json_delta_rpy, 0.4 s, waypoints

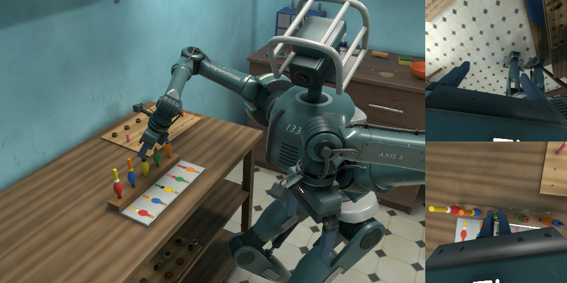R 497 -242 128, 43 -26 -87, -52 -85 0, 11. L 270 379 281, 0 0 -100, 0 -100 0, 110. Base. Camera 611 828 822, -27 -80 -53, -94 33 -2

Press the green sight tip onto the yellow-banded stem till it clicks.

{"right": {"position": {"x": -0.1, "y": -0.1, "z": 4.6}, "rotation": {"roll": 0.1, "pitch": 0.1, "yaw": -0.5}, "grip": 0.00}, "left": {"position": {"x": 0.0, "y": 0.0, "z": -0.1}}, "base": {"forward": -0.2, "left": 0.0, "turn_left": 0.0}}
